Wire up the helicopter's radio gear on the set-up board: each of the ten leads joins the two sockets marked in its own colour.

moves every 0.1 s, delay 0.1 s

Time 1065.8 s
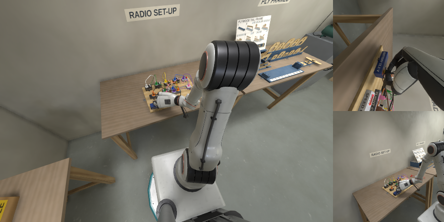C554 R489664400475558578404493474002t524550654i526582656m509564589r485561579l468560572e533535310

Rt504520491i504480488
R501500499t504521490i503477486
R501498499t504521490
R501496499
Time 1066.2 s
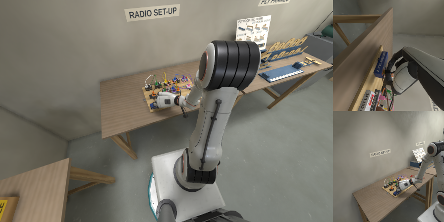C554 R489663400475558578404492474001t524550654i528582656m509564589r485561579l468560572e533535310

R500495499t504518492i502481489
R499497500t504513495i502485492m500501498r500501498l500501499
R499499501t502509497i498488494
R500501501t503509496m500500499r500501499
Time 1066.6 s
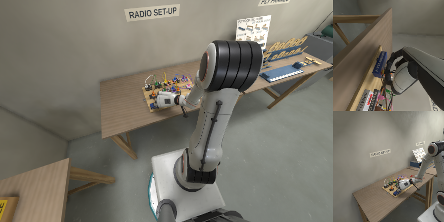C554 R488662400475558577404492474002t524550655i533581656m509565588r485561578l468560572e533535309

R500502500i500489494m500499501r500500501l501499501
R500504499
R500504499
hold
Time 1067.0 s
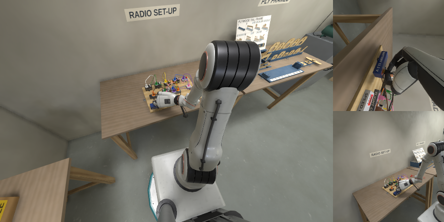C554 R488663400475558578404493474002t525549655i527581656m509564588r485561579l468560572e533536310

R501502499t502513495i501487493m500500501
Rt503515494i502485492
Rt503517493i503483491
Rt504521491i504480489
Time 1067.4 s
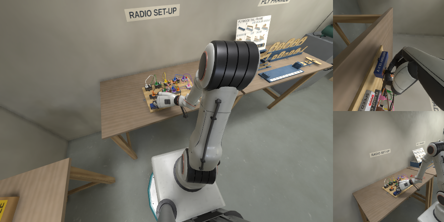C554 R488664400475558578404493474002t525549654i526581656m509564589r485561579l468560572e533536311

R500501500500503499500t504523489i504478487
R499502499501506498500t504522489
R499502499499505497500
R500502500497503498500i503478486
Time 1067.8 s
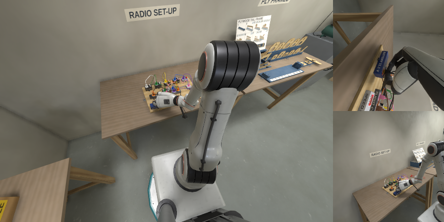C554 R488664401480558579402494479002t524550654i527582656m509564589r485561579l468560572e532534308

R502503500498498502500
R503504499501493505500
R502504499504491502500
R501504498505492498500
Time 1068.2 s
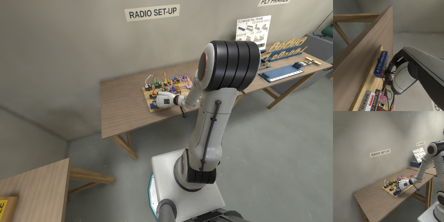C554 R488664401474558577404492474001t524550654i527582656m509564589r485561579l468560572e534536312

R500504499503496495500
R500504500499501495500
R500504500497505498500
R501504500497507502500
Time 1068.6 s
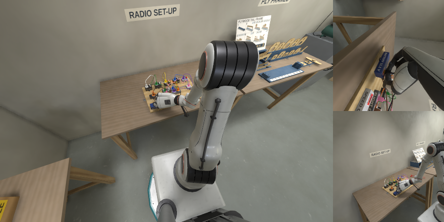C554 R488664400473557578405498469001t524550654i527582656m509564589r485561579l468560572e533536311

R502505499
R502506500500501501500
hold
hold
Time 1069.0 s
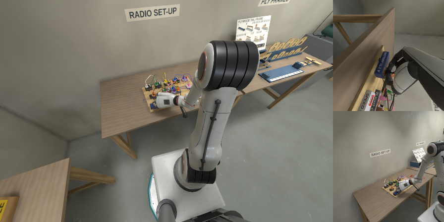C554 R488665401476558578403495474001t523551654i527582656m509564589r485561579l468560572e533536311

hold
R502505500500502500500
R502505500500503500500
R502505500500499500500
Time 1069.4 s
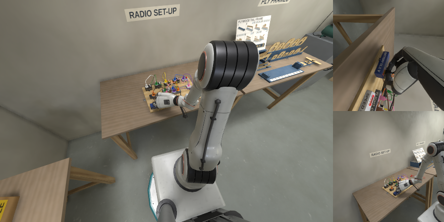C554 R488665401477558578403495475001t523551654i527582656m509564589r485561579l468560572e533535310

R503506500500496500500t507521490
R503506501500500501500
R502507500500505500500t504522489i503478488
R502506500500502500500
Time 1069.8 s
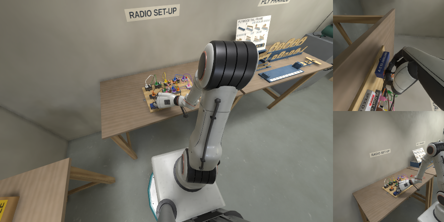C554 R488665401476558578404495474001t523551654i527582656m509564589r485561579l468560572e533536311

R503506500500498500500
R503506501
R502506501
hold
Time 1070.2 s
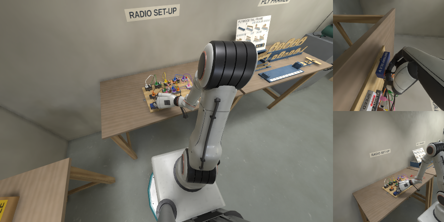C554 R488666401475557578404495473001t522551654i527582656m509564589r485561579l468560572e533536312

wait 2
Rt503511495i502488494
Rt501500500i500499500
Rt500499500i500501500
R502505501500501500500t501498500i500501500
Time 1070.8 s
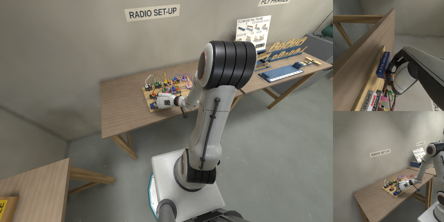C554 R488666400475558578404495473003t521550654i526584657m509564589r485561579l468560572e533536313

Rt501498500i500501500
Rt500497500i500502500
Rt501493501i499507501m500498506r500498505l501498505
Rt502494501i498508501m500497510l501498504
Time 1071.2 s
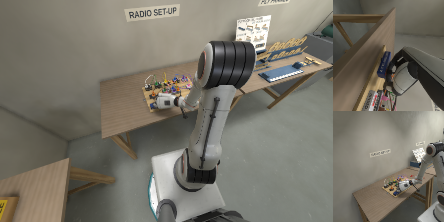C554 R489667401476558578404495474008t522546654i526586655m509564590r486561580l468559573e533537313

Ri497508501m500497511r500497510l501497508
Rt503498501i498506501m500500509r500499506l501499505
Ri499501500m500501506r500500505l501500504
Ri500498500r500500503l501500502
